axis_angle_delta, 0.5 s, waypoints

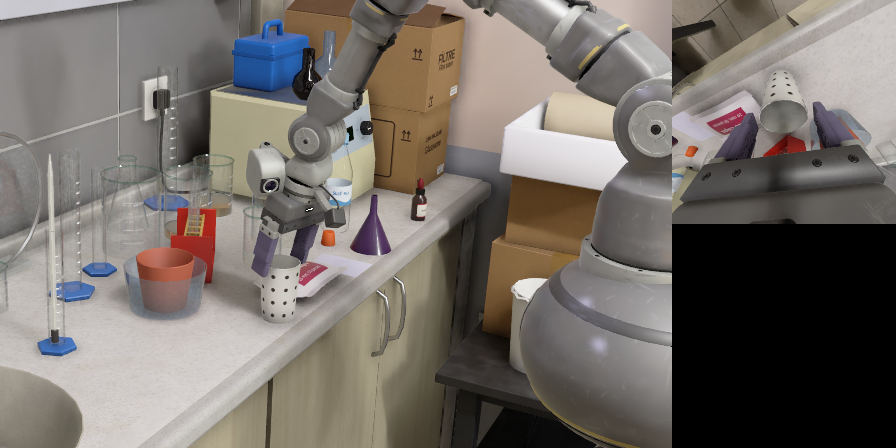R 589 65 99, 27 0 -96, 0 100 0, 78. Camera -448 1201 695, 60 -73 -33, -76 -65 6

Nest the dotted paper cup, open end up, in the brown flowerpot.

position: 0.0 0.0 -0.2; rotation: 0.03 -0.99 -0.12 0.1; gripper: 7.4
